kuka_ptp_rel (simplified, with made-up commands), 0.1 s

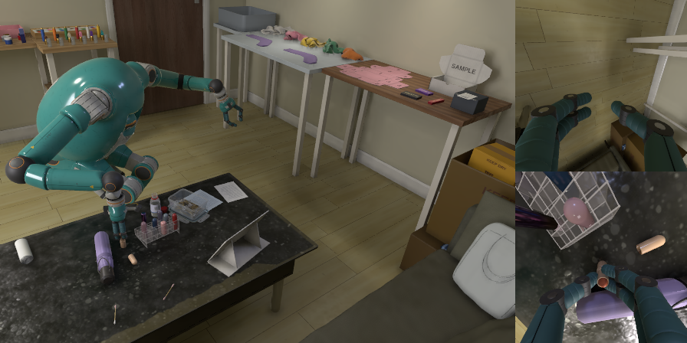R joints -5 59 33 124 65 -87 81, 300 -483 469, 1 2 -100, 36 -93 -1, 4, tips 0 -12 145, 12 8 146, -12 10 146. L joints 42 73 3 120 -134 86 74, 560 414 575, 47 19 -86, 67 56 48, 27, tips 0 23 145, 12 -21 146, -12 -21 146. Torso joints 160. Base. Camera 896 -1522 1438, -9 85 -51, 99 14 6

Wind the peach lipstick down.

R: PTP_REL {A1 1.15, A2 -1.22, A3 0.11, A4 -0.10, A5 -0.83, A6 -1.42, A7 7.43}
R: GRIP(0.0)
L: GRIP(27.9)
